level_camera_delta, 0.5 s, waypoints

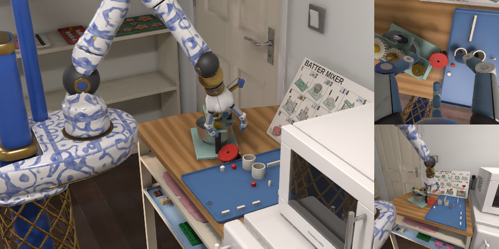R 97 816 1591, 25 93 26, 6 26 -96, 83, tips 0 -49 146, 43 25 147, -43 25 146. Base. Camera 1753, -2 45 89, 100 4 0

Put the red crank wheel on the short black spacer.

R498546493523556511500t500500500i500500500m500500500 B500500500
